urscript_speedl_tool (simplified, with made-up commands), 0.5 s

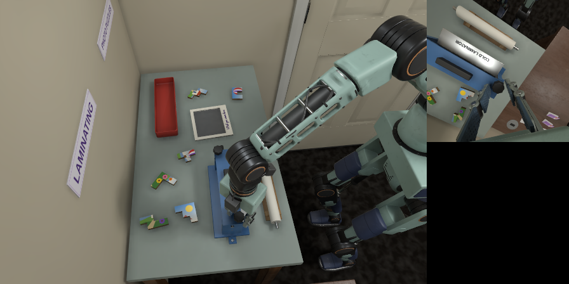R 52 788 310, -1 100 -1, 78 0 -62, 41. Base. Camera 925, -2 82 58, 100 2 0

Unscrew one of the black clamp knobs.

speedl(in_tool([0.000, 0.001, 0.000, 0.00, 0.00, 2.10]), a=5)
rq_move(179)
set_base([0.000, 0.000, 0.000])
